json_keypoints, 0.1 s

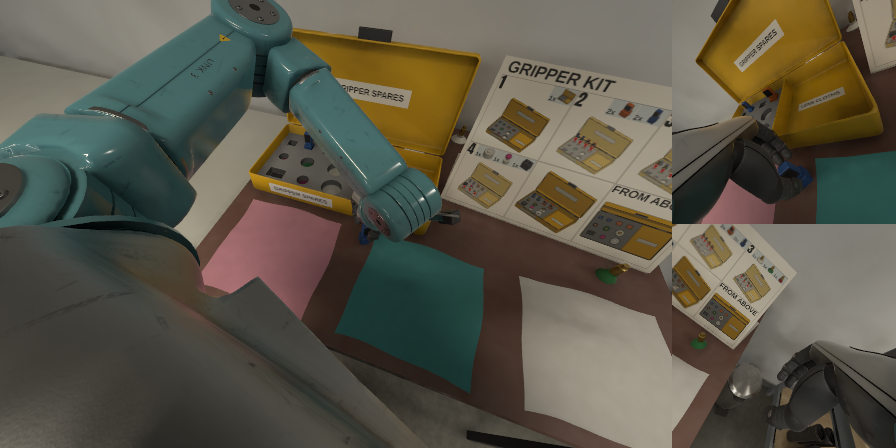R 619 -391 182, 0 0 -100, 99 13 0, 40, tips 15 19 124, 21 74 125, 4 74 125. L 406 208 49, 0 0 -100, -52 -85 0, 30, tips 15 -24 124, 21 -69 126, 4 -69 125. Base. Head 43 54. Camera 143 50 477, 43 40 -81, 68 -73 0
{"right": {"points": [619.0, -391.1, 302.3, 589.0, -395.1, 182.4, 648.5, -387.1, 182.3], "thumb": [15.2, 19.1, 124.0], "index": [21.1, 74.0, 125.4], "middle": [4.2, 74.4, 125.1]}, "left": {"points": [406.2, 207.3, 169.1, 393.1, 186.7, 49.1, 419.2, 229.1, 49.2], "thumb": [15.1, -24.2, 124.4], "index": [21.3, -68.8, 125.7], "middle": [4.0, -69.2, 125.0]}, "base": [0.0, 0.0, 0.000], "head": [0.750, 0.949]}

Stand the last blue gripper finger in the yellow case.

{"right": {"points": [618.8, -391.1, 302.3, 588.6, -395.1, 182.3, 648.5, -387.1, 182.2], "thumb": [14.8, 18.9, 123.9], "index": [21.0, 74.6, 125.3], "middle": [4.2, 73.5, 125.1]}, "left": {"points": [406.2, 207.3, 169.1, 395.6, 190.8, 49.1, 416.6, 224.9, 49.2], "thumb": [15.1, -30.2, 124.4], "index": [21.3, -62.8, 125.7], "middle": [4.0, -64.2, 125.0]}}
